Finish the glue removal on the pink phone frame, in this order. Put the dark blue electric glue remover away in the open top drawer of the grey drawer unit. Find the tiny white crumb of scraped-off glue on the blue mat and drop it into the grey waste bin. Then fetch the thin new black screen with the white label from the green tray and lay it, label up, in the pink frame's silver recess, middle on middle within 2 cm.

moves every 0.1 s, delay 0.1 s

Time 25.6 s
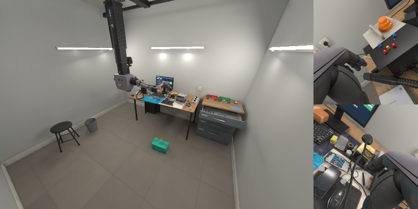C527 R556679723500600500549500587096t515488623i526605624m505606625r484606622l460602603e490636641 L380682848500600500451500413096t515512623i526395624m505394625r484394622l460398603e351685769

hold
R500498500 L500498500
R500493500e500493500 L500493500e500493500
R500485500e500485500 L500485500e500485500
R500479500e500479500 L500479500e500479500
R500474500e501475500 L500474500e501477502
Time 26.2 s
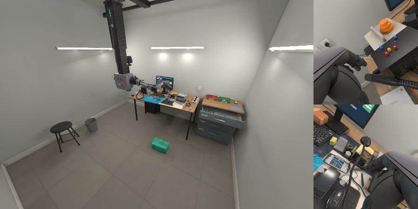C527 R556675723500600500549500587096t515488623i526605624m505606625r484606622l460602603e490633641 L380678848500600500451500413096t515512623i526395624m505394625r484394622l460398603e351682769

R500475500e501476500 L500474500e501477502
R500477500e500478500 L500477500e501478501
R500480500e500480500 L500481500e500480500
R500480500e500480500 L500481500e500480500
R500480500e500480500 L500480500e500480500
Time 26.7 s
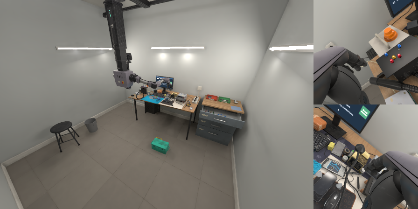C527 R556662723500600500549500587096t515488623i526605624m505606625r484606622l460602603e490621641 L380665848500600500451500413096t515512623i526395624m505394625r484394622l460398603e351670770

R500480500e500480500 L500480500e500480500
R500482500e500481500 L500481500e500480499
R500481500e500480500 L500480500e500480499
R500479500e500479500 L500479500e500479500
R500480500e500480500 L500480500e499480499
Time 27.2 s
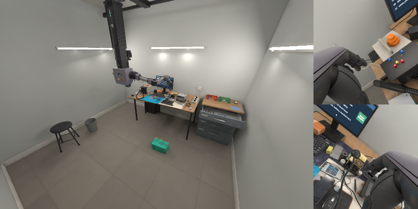C527 R556652723500600500549500587096t515488623i526605624m505606625r484606622l460602603e490610641 L380654848500600500451500413096t515512623i526395624m505394625r484394622l460398603e351660769

R500485500e499484501 L500486500e498482497
R500492500 L500492500e498489497
L500498500
hold
hold
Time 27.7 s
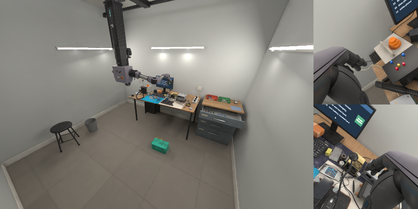C527 R556646723500600500549500587096t515488623i526605624m505606625r484606622l460602603e490604641 L380649848500600500451500413096t515512623i526395624m505394625r484394622l460398603e351652769

hold
R499501500 L499500499
R494509502500499500500 L493506496
R489518504499498501500 L486513492
R482529507498497501500 L477521487
R477536509498496501500 L472526484500499500500
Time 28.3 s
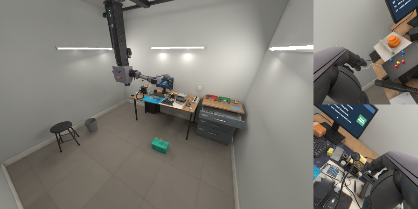C527 R554650724500600499548501588096t515488623i526605624m505606625r484606622l460602603e489605641 L377652846500600500451500413096t515512623i526395624m505394625r484394622l460398603e348655767

R473540509499495502500 L467530481
R470542509499495502500 L465533479500499500500
R468540509499495501500 L466533480
R465541509499496501500 L465533480499499500500
R464538508500496502500 L465532480
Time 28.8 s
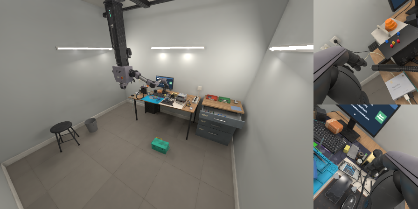C527 R539671729497600497540504591096t515488623i526605624m505606625r484606622l460602603e484620642 L360668836500600500452500412096t515512623i526395624m505394625r484394622l460398603e327666753

R463537508500496502500 L466532480500499500500
R461535507500496501500 L469529481
R459534506501496501500 L472526484
R458530506502497501500 L478520488
R456529505502498501500 L484516490
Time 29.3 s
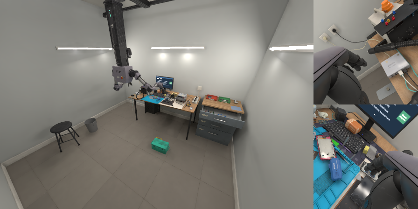C527 R519690732495600497534505594096t515488623i526605624m505606625r484606622l460602603e472637641 L343684826500600500453500412096t515512623i526395624m505394625r484394622l460398603e298668739

R455526504502498501500 L492508495500499500500
R454524504503498501500
R452521503503499501500
R450518502503501501500 L499500500
R449514500504502501500
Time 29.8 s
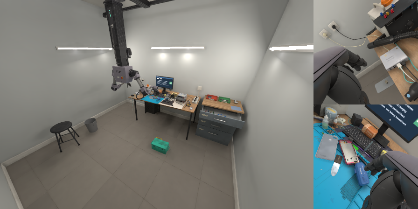C527 R494704735494600501531501595096t515488623i526605624m505606625r484606622l460602603e452652639 L339688823500600500454500411096t515512623i526395624m505394625r484394622l460398603e290666735

R449510499504503501500
R453505497504504500500
R458502496503505500500
R467499495502505500500
R475498496502504500500
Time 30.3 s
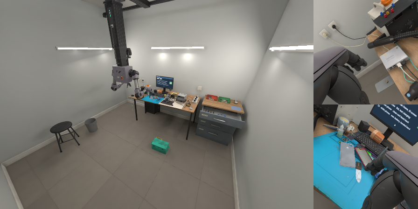C527 R469708734494599508537495593096t515488623i526605624m505606625r484606622l460602603e423661637 L339688823500600500454500411096t515512623i526395624m505394625r484394622l460398603e290666735

R487499498
hold
R501499500500500500500
hold
hold
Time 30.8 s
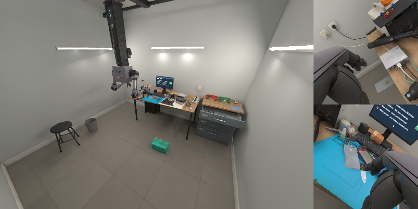C527 R462707733494599511540493591096t515488623i526605624m505606625r484606622l460602603e412662637 L339688823500600500454500411096t515512623i526395624m505394625r484394622l460398603e290666735

B501495494
B503485484
B506474471
B508464460
B509455449
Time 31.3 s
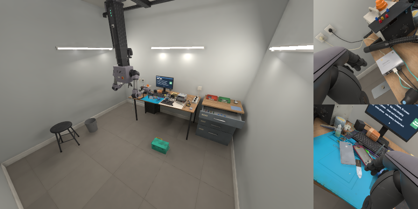C527 R469708727495599511544493589096t515488623i526605624m505606625r484606622l460602603e415662633 L349688822500600500450500413096t515512623i526395624m505394625r484394622l460398603e297666736

B509448442
B510442436
B511436430
B512432425
B512431423
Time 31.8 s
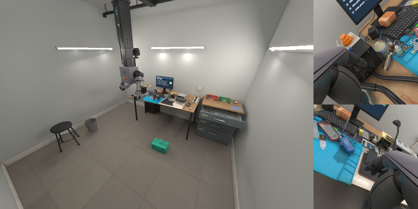C527 R500707691497599512563493578096t515488623i526605624m505606625r484606622l460602603e427662611 L405688811500600500432500426096t515512623i526395624m505394625r484394622l460398603e335666738

B511432424
B510436428
B510438431
B510444438
B509453447
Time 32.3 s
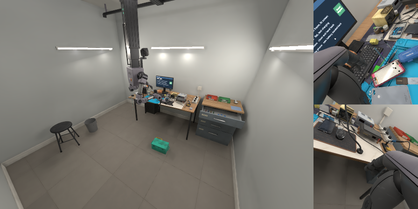C527 R527707638500599512581493557096t515488623i526605624m505606625r484606622l460602603e435662581 L468688779499600500415500448096t515512623i526395624m505394625r484394622l460398603e381666728

B507462456
B506470466
B504481478
B502491490
hold
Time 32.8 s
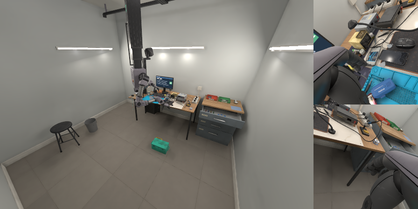C527 R536707606502599512589493545096t515488623i526605624m505606625r484606622l460602603e436662564 L498688754500600500408500461096t515512623i526395624m505394625r484394622l460398603e404666718

hold
hold
hold
L507506505t500499500i500501500m500501500r500501500l500501500
L514513511500501500500t500496501i500504501m500505500r500505500l501503502
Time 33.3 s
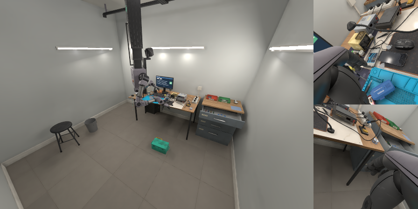C527 R535707606502599512589493544096t515488623i526605624m505606625r484606622l460602603e436662564 L498688754500600500408500461096t515512623i526395624m505394625r484394622l460398603e404666718

L521522517500502500500t500493501i499507501m500508500r501508500l501505503
L523529519500502500500t500492501i499507501m500505500r500505500l501506503
L522539517t500494500i500505500m500505500r500505500l500502501
L518545513500501499500t500496501i500501500m500501500r500504500l500502501
L511546507t500487501i500506501m500505500
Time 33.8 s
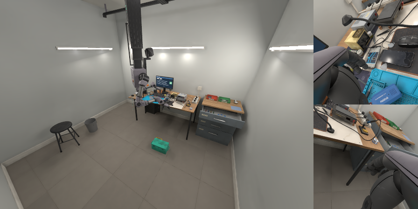C527 R535707606502599512589493544096t515488623i526605624m505606625r484606622l460602603e436662564 L508701762499600500407499464086t515503624i525404626m505401625r485401622l462405607e414667720

L504542504t500499500i500501500m500502500
L501534501t500495500i500503500
L500526500t500506499i500498499
L500514500
hold
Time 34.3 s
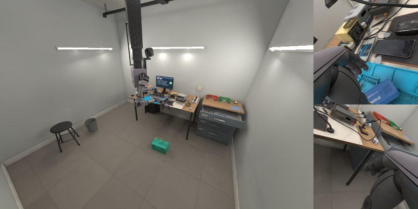C527 R535707606502599512589493544096t515488623i526605624m505606625r484606622l460602603e436662564 L511721764500600499407500464077t515497625i525407626m505405625r485404622l462406607e418668717

hold
hold
hold
L500507499500501500500t500498500i500502500m500502500r500502500l500501501
L499515499500502500500t500494500i499506500m500505500r500505500l501504502
L499521499500503500500t500491500i499509500m500509500r501508500l501507502
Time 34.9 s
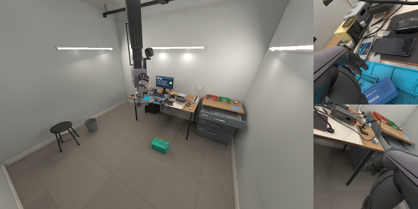C527 R535707606502599512589493544096t515488623i526605624m505606625r484606622l460602603e436662564 L511723764500600500406500465081t515501624i525405625m505405625r485405622l462406607e419668716

L500522500t500490500i499510500m500510500r501510500l502509502
L500521500t500489500i499510500m500511500r501511500l502509500
L500517500t500489500i499510500m500511500r501511500l502507499
L500509500t500490500i499511500m500511500r501511500l501505498
L500503500t500491500i499510500m500510500r501510500l501506499
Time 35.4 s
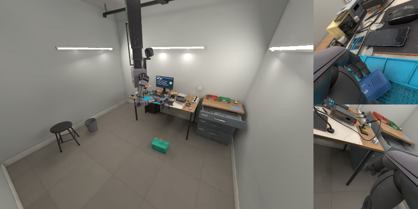C527 R535707606502599512589493544096t515488623i526605624m505606625r484606622l460602603e436662564 L511734764500600500406500467050t515486624i523421625m505420625r486420622l465421610e421668715

Lt500499500i500501500m500499500r500504500
Lt501484497i500506499m500501499
Lt503468490i499514496m500505497r500503499
Lt503463487i499519495m500510497r500506499
Li498520495
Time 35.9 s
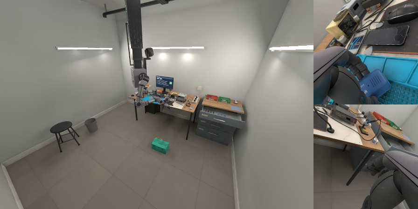C527 R535707606502599512589493544096t515488623i526605624m505606625r484606622l460602603e436662564 L511734764500600500406500467039t515479624i523425625m505425625r487426622l466427609e421668715

Lt503463486i498524494m500514497l501504500
Ll501505500
L500499500t503465487i498523494
L500490500t503467489i498520495m500512497
L500477500t503471491i499518496m500510498
L500462501t503476493i499515497m500508498
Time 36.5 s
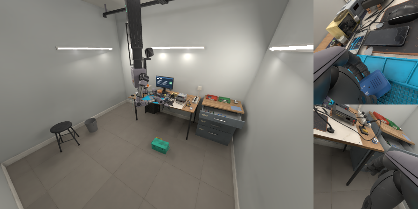C527 R535707606502599512589493544096t515488623i526605624m505606625r484606622l460602603e436662564 L511733764500600500406500467036t515477624i523427625m505427625r487428622l467432609e421668715

L500452501t503479494i499513497m500507498
L501446499500499500500t502482495i499512497
L503443497500497500500t502484496i499511497m500506498r500503499
L505443495500495500500i499510498
L506444492500493500500t502482496i499510498
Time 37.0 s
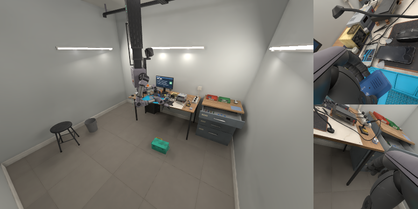C527 R535707606502599512589493544096t515488623i526605624m505606625r484606622l460602603e436662564 L511708764500600500406500465036t515479624i523427625m505427625r487430622l467432609e417667718

L507443489500491500500t502478495i499512498
L508446488499490501500t501486496i499509498m500506499r500501500l500498500
L508450488499490501500t498514504i501494502m500498502r500499501
L507458490500491501500m500497502
L503478494
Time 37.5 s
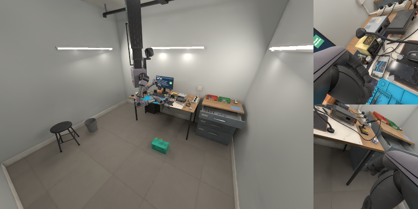C527 R535707606502599512589493544096t515488623i526605624m505606625r484606622l460602603e436662564 L515679758501600500413501451008t517460620i522439623m505434624r487432621l467430609e429668714

L501493498
Li500499500
hold
hold
Lt500501501i500498501
